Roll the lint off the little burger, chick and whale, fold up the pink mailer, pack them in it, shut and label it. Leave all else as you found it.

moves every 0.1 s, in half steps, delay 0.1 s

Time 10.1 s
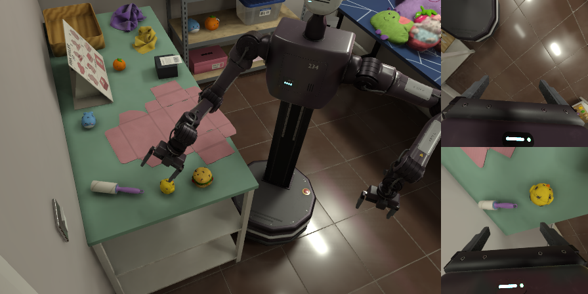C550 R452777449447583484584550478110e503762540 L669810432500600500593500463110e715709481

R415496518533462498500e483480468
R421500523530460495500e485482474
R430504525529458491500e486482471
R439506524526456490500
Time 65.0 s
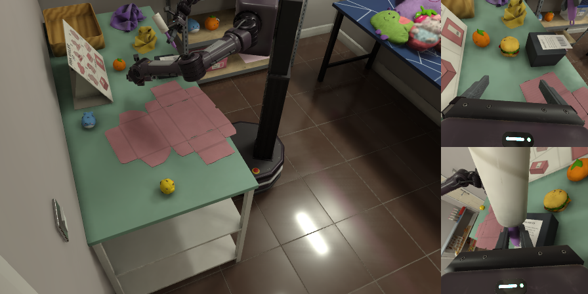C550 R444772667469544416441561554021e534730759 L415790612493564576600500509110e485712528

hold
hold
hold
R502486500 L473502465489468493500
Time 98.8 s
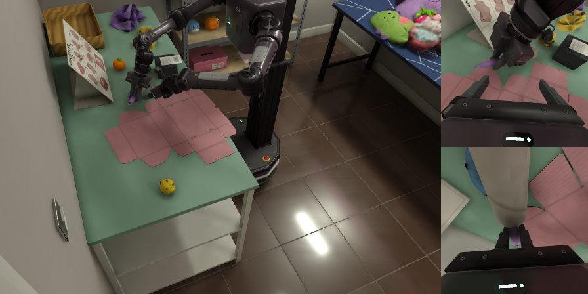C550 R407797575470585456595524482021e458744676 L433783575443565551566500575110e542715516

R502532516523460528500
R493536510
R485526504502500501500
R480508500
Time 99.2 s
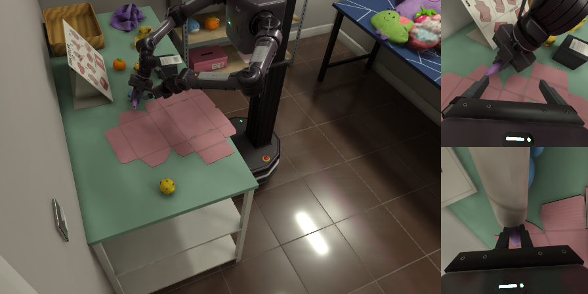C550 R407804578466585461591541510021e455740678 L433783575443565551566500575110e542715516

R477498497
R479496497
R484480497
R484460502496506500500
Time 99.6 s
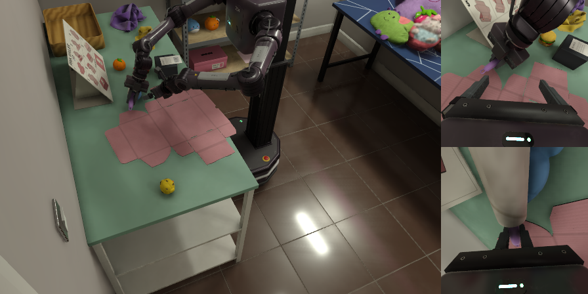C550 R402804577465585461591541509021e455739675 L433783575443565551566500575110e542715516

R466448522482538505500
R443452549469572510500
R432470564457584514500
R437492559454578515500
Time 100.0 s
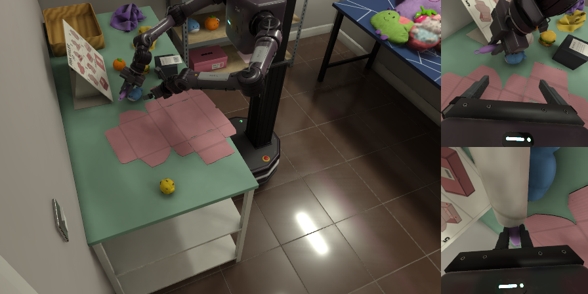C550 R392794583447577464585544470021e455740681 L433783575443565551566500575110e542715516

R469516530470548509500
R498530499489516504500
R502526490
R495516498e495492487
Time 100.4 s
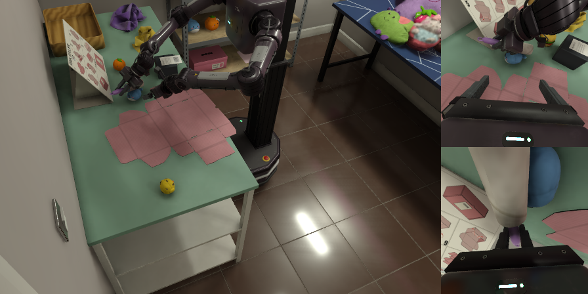C550 R386798588433568468569540440021e458746687 L433783575443565551566500575110e542715516

R489510504e494492489
R488508508
R483492514
R482476521500496500500
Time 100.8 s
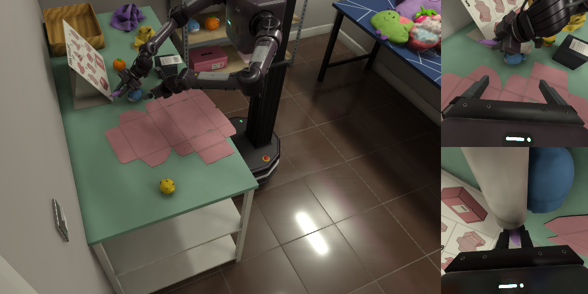C550 R383800588434568468569540440021e457745686 L433783575443565551566500575110e542715516

R504468506506466501500
R536472483512434499500
R554484471511420500500
R565494467507416505500
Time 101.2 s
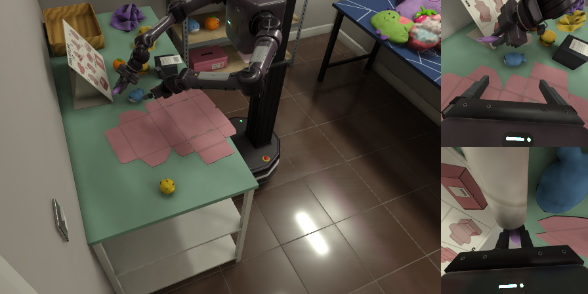C550 R385795588443569456582542461021e455742691 L433783575443565551566500575110e542715516

R570500465502416510500
R570498465498418514500
R569498467492420518500e491480491
R568498469487420520500e490480483
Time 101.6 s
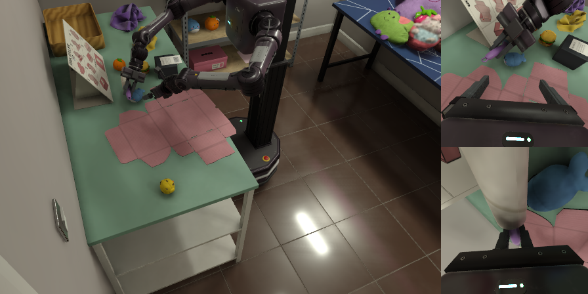C550 R399795580475568431585549517021e453738694 L433783575443565551566500575110e542715516

R561506475479422523500e492488468
R552516481475430522500
R539524500483458514500
R527526514495484507500
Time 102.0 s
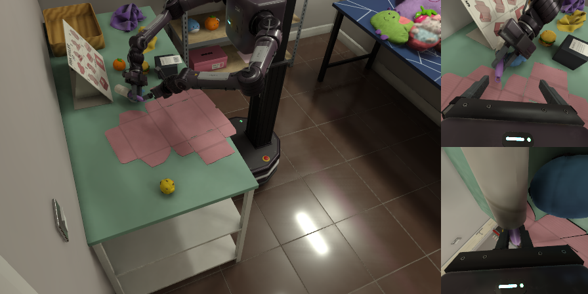C550 R412797575509556417555566550021e452735690 L433783575443565551566500575110e542715516

R515520511
R507514499
R502514495
R500510491
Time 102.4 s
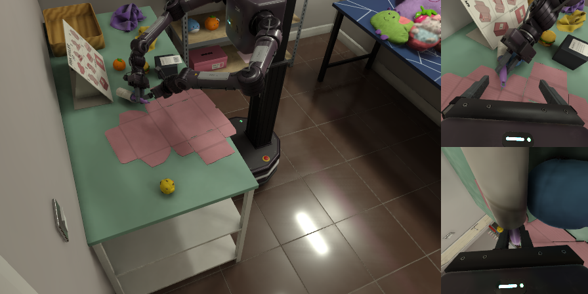C550 R415802575513554417549569553020e452737689 L433783575443565551566500575110e542715516

R488496482
R481478479
R483448508
R490422543
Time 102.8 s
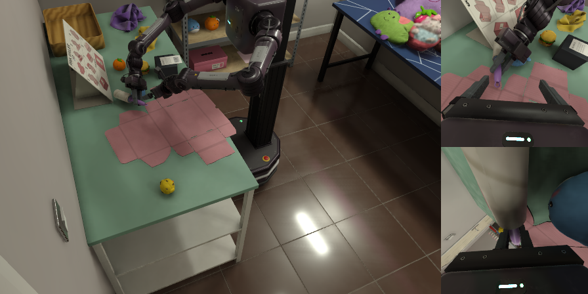C550 R412800572514554417550569553020e452736684 L433783575443565551566500575110e542715516

R488422576
R487434595
R484442600
R486444592
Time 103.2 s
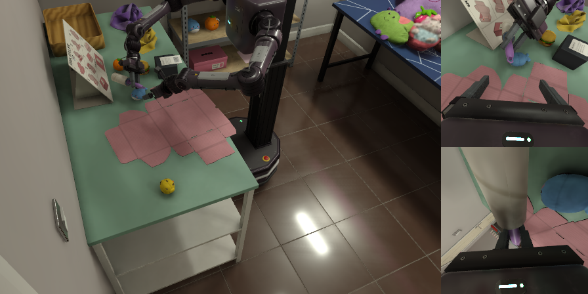C550 R409785589513554417550569553020e450730700 L433783575443565551566500575110e542715516

R493466556
hold
R503500499
hold
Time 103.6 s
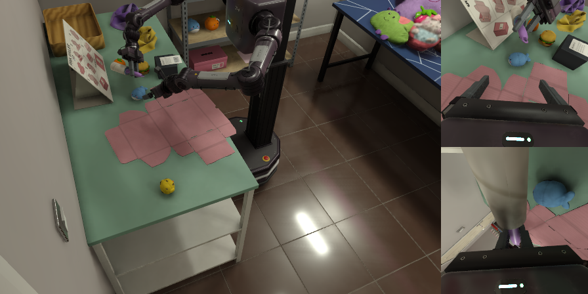C550 R407779598513554417550569553020e451726710 L433783575443565551566500575110e542715516

R502498510498498504500 L501498503500496504500
R505494553492482527500 L493498506494482524500
R508492600486466551500 L485494509490466543500
R510490620484460561500 L482490512488458552500
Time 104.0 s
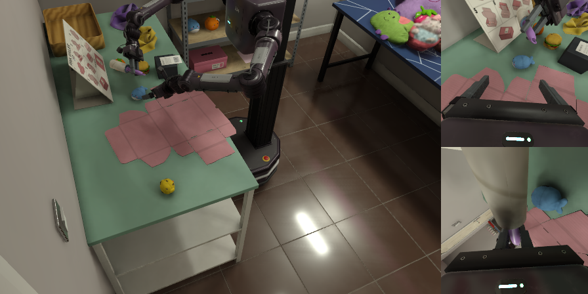C550 R407778606513553416535577554020e452725714 L431783575431559543559509580110e544717516

R511492623484458561500 L482488512490454552500
R508492620483458563500 L482488512493450550500
R507492617483458563500 L483492510497446540500e467598551
R508492615483460563500 L486494516509444515500e457588558
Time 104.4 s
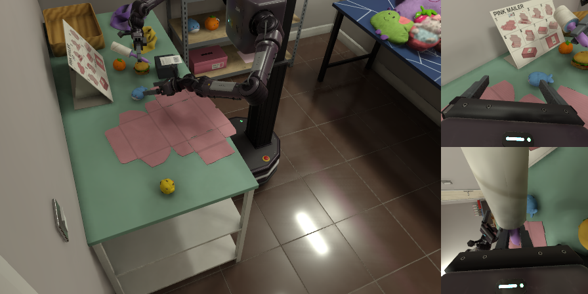C550 R409777633515549414479586546020e460719733 L427780578405530511520530593110e546730519

R508492615483462563500 L490498524523450488500e452562555
R509492598485466554500 L489500530523470473500e471536535
R506494579487472545500 L492504527520490465500e499538528
R507494569489476539500 L497506521517498462500e514556539
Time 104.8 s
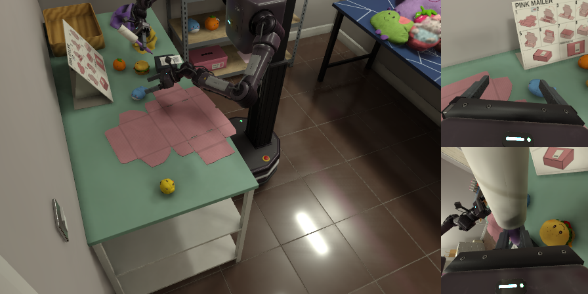C550 R411775656518546413434571524020e468712744 L424781584409540488494517598110e538744529

R507494544492484527500 L498508519515504461500e509576563
R503496519497494512500 L496512524512512462500e494584593
L495514526511514461500e475580620
L493518536509518460500e448556632
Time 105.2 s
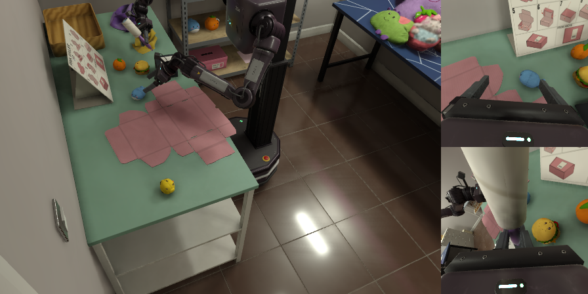C550 R411775664518545413422561515020e471710746 L422783589425566497502507600110e540759542

R503500497 L485526554506528461500e421520625
L485522554504526471500
L495506531502514486500
hold
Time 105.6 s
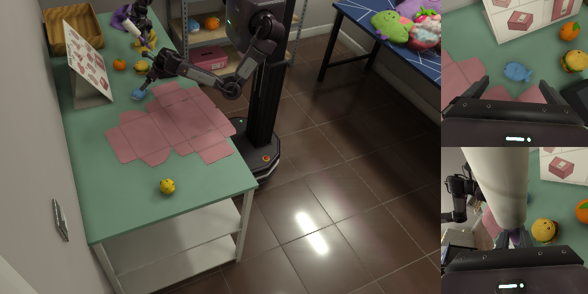C550 R411775664519545413422561515020e471710746 L419788600443582511520500598110e527766567

hold
hold
hold
hold
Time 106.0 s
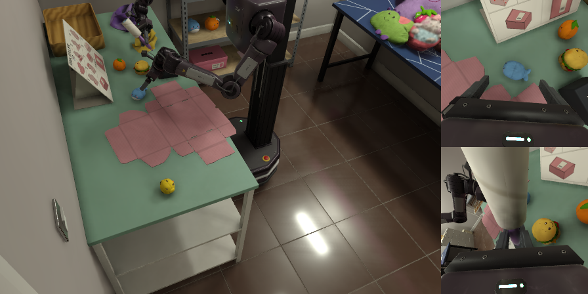C550 R411775664518545413422561515020e471710746 L420788600444582512520500598110e526765568

hold
R503498499 L503498499
hold
hold
L484538511500502500500
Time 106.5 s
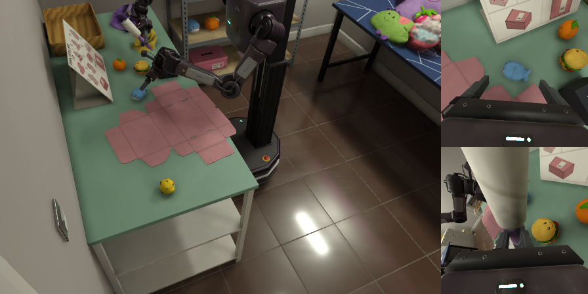C550 R411775664519545413422561515020e471710746 L419788600444582512520500598110e526765568

L465576520500504500500
L454590515
L451582511e472482505
L461560509e474486515
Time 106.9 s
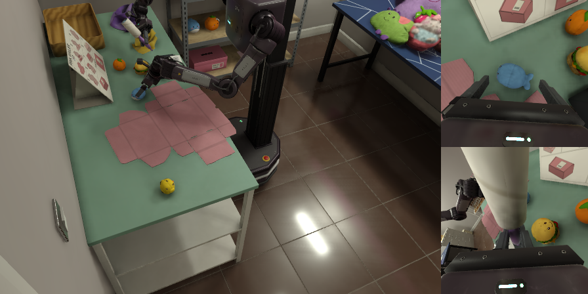C550 R411775664518545413422561515020e471710746 L411803603445582513522500598110e523762565

L475538507499502502460
L490516502501502503460
L499504497502500501460
L502498495
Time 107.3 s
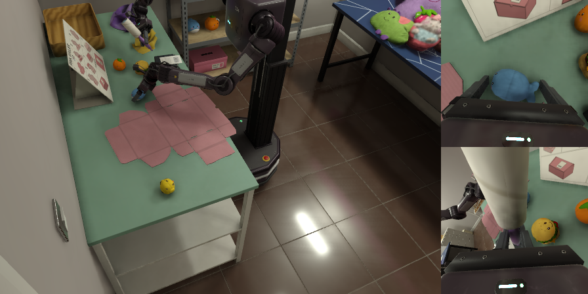C550 R411775664519545413422561515020e471710746 L406811604444582513523500597110e519760567

L502498496
L502498496500500500460
L502498496500500500490
L502498495499500502490
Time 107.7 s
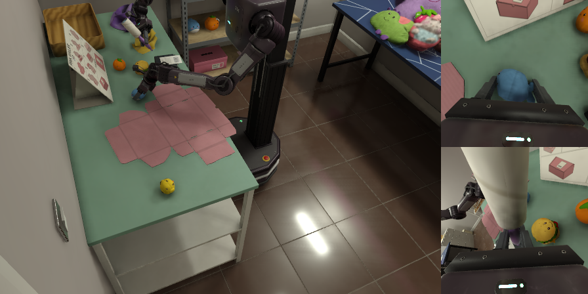C550 R411775664519545413422561515020e471710746 L406811603444582513522499597068e519760567

L502498495499500502493
L503498497500500500500
hold
hold
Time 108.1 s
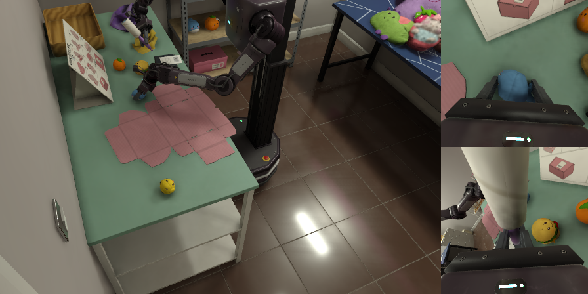C550 R411775664519545413422561515020e471710746 L406811603444582513522500597064e520760566

hold
hold
hold
hold
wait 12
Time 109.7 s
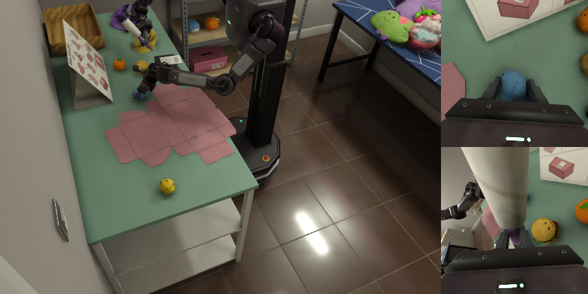C550 R411775664519545413422561515020e471710746 L406811603444582513522500597059e520760566

hold
hold
hold
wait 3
R518500464 L503454499497506503500
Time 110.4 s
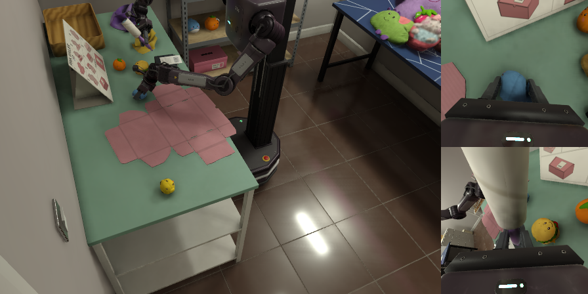C550 R411775664519545413422561515020e471710746 L406811603444582513522500597059e520760566

R533504429 L504410500494514508500
R542506416 L517396496489524515500e505494478
R542504416 L534404493485534520500e518500469
R539504417 L551412490481538522500e530502456
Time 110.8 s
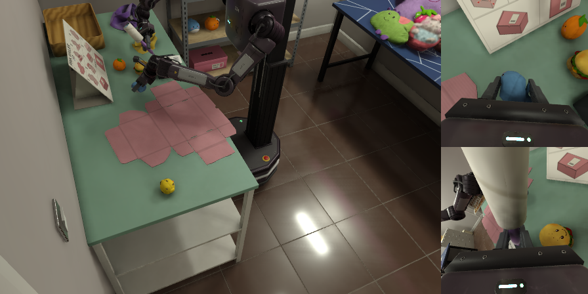C550 R415776655519545413422561515020e471712746 L406799603442580514529504595059e520759563

R538506418 L564418489481536522500e539502452
R539504417 L570422489481536524500e544500450
R538504418 L572424490479534523500e542496449
R538506418e472514468 L573426488478534525500e542492449
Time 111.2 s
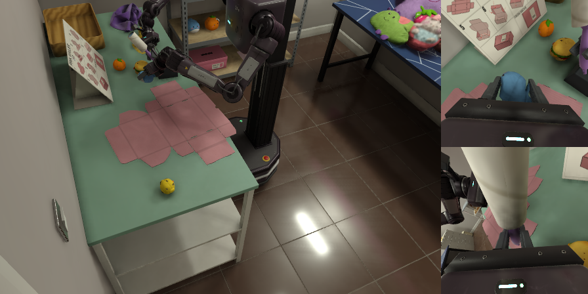C550 R424778634519545413422561515020e467715742 L420778600433571521554527580059e529760552

R538506418 L571426488478534525500e544488450
R538504418 L571424488478532525500e545484452
R538506425 L568428490478528525500e543482458
R525502454 L544456495486518516500
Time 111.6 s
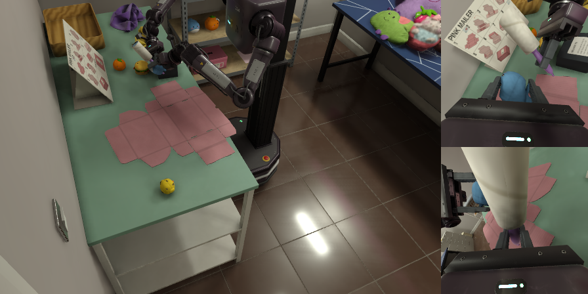C550 R432780616519545413422561515020e462718735 L435761598426561528563550559059e540758541

R509498484 L516484498
hold
L499500502500500500500
hold
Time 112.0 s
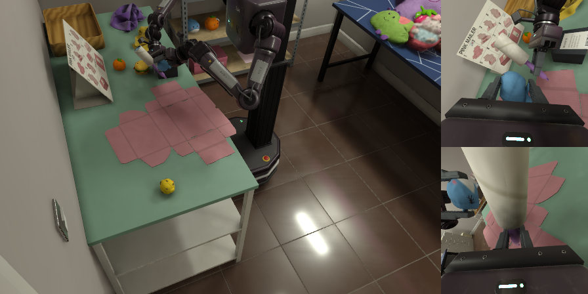C550 R435780609518545413422561515020e460720732 L440756597424558530564558551059e543756538

hold
hold
hold
R503498499
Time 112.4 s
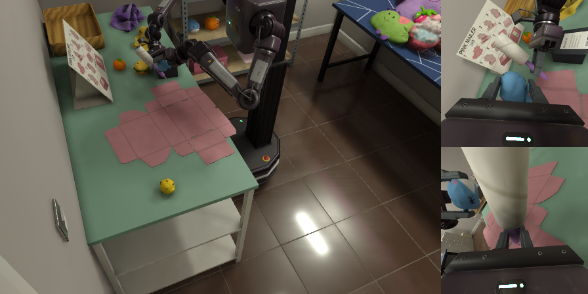C550 R435780610519545413422561515020e460720732 L440756597424558530564558550059e543756538

hold
hold
hold
hold
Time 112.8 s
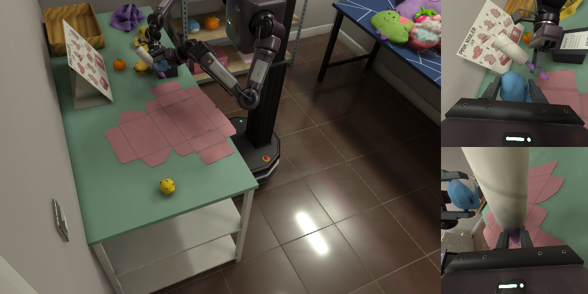C550 R435780610519545413422561515020e460720732 L440756597424558530564558550059e543756538

hold
hold
hold
hold
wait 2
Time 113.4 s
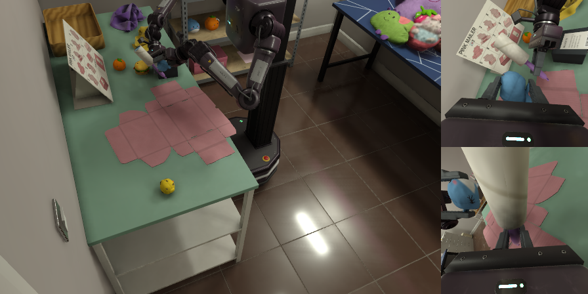C550 R435780610519545413422561515020e460720732 L440756597424558530564558550059e543756538

hold
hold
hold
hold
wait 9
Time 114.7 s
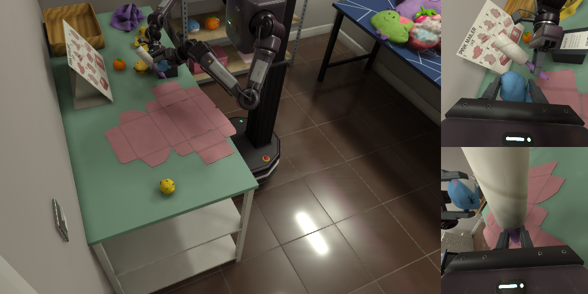C550 R435780610519545413422561515020e460720732 L440756597424558530564558550059e543756538

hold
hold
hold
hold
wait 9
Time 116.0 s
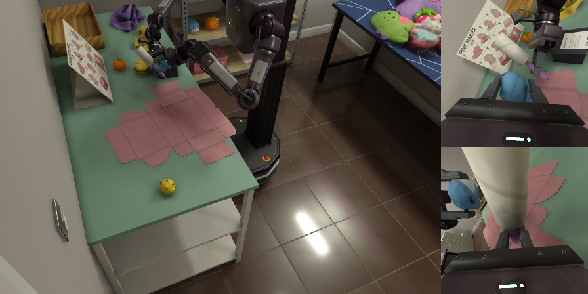C550 R435780610519545413422561515020e460720732 L440756597424558530564558550059e543756538

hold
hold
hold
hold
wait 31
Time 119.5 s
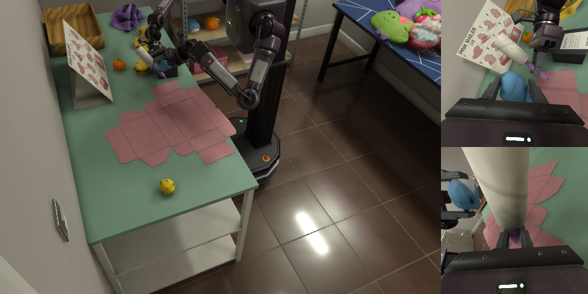C550 R435780610519545413422561515020e460720732 L440756597424558530564558550059e543756538

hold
R550480520 L503496499524482491500
R590464533 L501496498545466483500
R567476508 L504496502534474487500
R517498471
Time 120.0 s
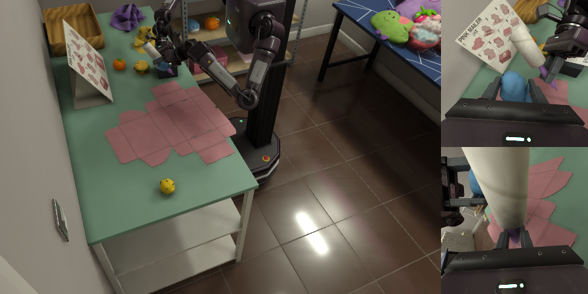C550 R444776613518545413422561515020e465717739 L440756597424558530560544567059e543758539

R489508449
R488508447
R505496454
R520484465
